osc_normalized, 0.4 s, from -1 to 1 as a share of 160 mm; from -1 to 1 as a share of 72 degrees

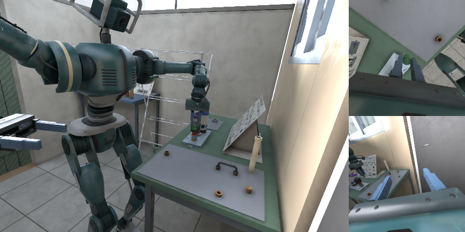R 319 -362 265, 82 57 -4, 57 -82 0, 80. L 385 229 153, 0 -2 -100, -83 -56 1, 20. Base. Camera 766 -505 458, -54 78 -31, 81 59 7

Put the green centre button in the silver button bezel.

[0.000, 0.000, 0.000, 0.000, 0.000, 0.000, -0.45, -0.139, 0.461, 0.334, 0.002, -0.004, -0.003, 0.99, 0.000, 0.000, 0.000]
